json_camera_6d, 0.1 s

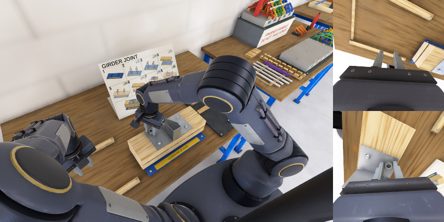R -68 86 776, -3 65 76, -89 -37 28, 26. L -277 192 600, -3 65 76, 62 -58 52, 29. Base. Camera 760, 3 -65 -76
{"right": {"position": [-0.068, 0.086, 0.776], "rotation": [-0.461, 0.666, -0.586, -0.887, -0.367, 0.281], "gripper": 0.026}, "left": {"position": [-0.277, 0.192, 0.600], "rotation": [-0.784, -0.486, 0.385, 0.620, -0.584, 0.524], "gripper": 0.029}, "base": [0.000, 0.000, 0.000]}

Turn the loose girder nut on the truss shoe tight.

{"right": {"position": [-0.068, 0.085, 0.776], "rotation": [0.000, 0.759, -0.651, -0.999, -0.023, -0.027], "gripper": 0.026}, "left": {"position": [-0.277, 0.192, 0.600], "rotation": [-0.784, -0.487, 0.384, 0.620, -0.584, 0.525], "gripper": 0.029}, "base": [0.000, 0.000, 0.000]}
